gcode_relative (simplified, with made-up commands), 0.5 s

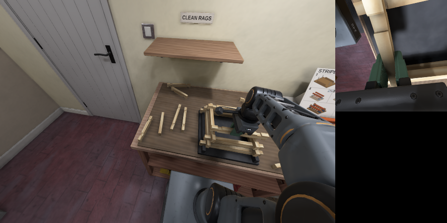R 338 -58 973, 0 1 -100, 100 -1 0, 15. Base. Camera 17 182 1398, 66 13 -74, 20 -98 0

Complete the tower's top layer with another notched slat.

G91 G1 X-0.5 Y-0.7 Z-10.6 A-0.1 B0.1 C0.2 S0.0
